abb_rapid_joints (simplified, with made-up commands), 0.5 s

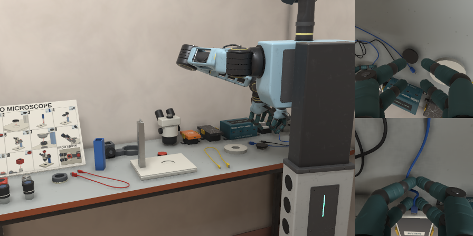R joints 30 14 -33 79 21 -84 -74, 559 -148 42, 26 3 -96, -21 98 -3, 0, tips 18 -3 130, 19 10 130, -19 9 131, -19 -8 132. L joints 93 34 -118 140 45 -65 49, 322 32 151, 33 -25 -91, -29 89 -35, 20, tips 19 18 131, 19 -18 131, -19 -18 131, -19 18 131. Torso joints 750. Base. Camera -1223 686 607, 95 -17 -25, -17 -98 -1
T_ROB_R: MoveAbsJ [30.4,14.3,-33.4,78.9,21.5,-83.7,-74.0], v10, fine, tool0;
T_ROB_R: g_MoveTo 0.0;
T_ROB_R: Set_thumb [18.2,-2.7,130.4];
T_ROB_R: Set_index [18.6,9.8,130.2];
T_ROB_R: Set_middle [-18.6,9.0,131.2];
T_ROB_R: Set_ring [-18.6,-8.2,131.6];
T_ROB_L: MoveAbsJ [92.9,33.5,-118.0,139.7,44.9,-65.5,48.9], v10, fine, tool0;
T_ROB_L: g_MoveTo 19.9;
T_ROB_L: Set_thumb [18.7,18.0,131.1];
T_ROB_L: Set_index [18.6,-18.1,130.8];
T_ROB_L: Set_middle [-18.6,-18.0,130.9];
T_ROB_L: Set_ring [-18.6,17.7,131.1];
Set_torso [750.2];
Set_base [0.0,0.0,0.0];

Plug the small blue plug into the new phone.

T_ROB_R: MoveAbsJ [32.2,13.1,-33.5,75.6,21.5,-82.5,-74.7], v30, fine, tool0;
T_ROB_R: g_MoveTo 0.5;
T_ROB_R: Set_thumb [18.2,5.1,126.3];
T_ROB_R: Set_index [18.6,-3.2,124.6];
T_ROB_R: Set_middle [-18.6,-6.0,124.1];
T_ROB_R: Set_ring [-18.6,7.7,123.7];
T_ROB_L: MoveAbsJ [92.9,33.7,-118.0,139.2,45.2,-64.9,48.4], v10, fine, tool0;
T_ROB_L: g_MoveTo 19.8;
T_ROB_L: Set_thumb [18.8,18.6,131.1];
T_ROB_L: Set_index [18.6,-18.0,130.6];
T_ROB_L: Set_middle [-18.6,-18.1,130.9];
T_ROB_L: Set_ring [-18.6,17.1,131.0];
Set_base [0.1,0.0,0.0];
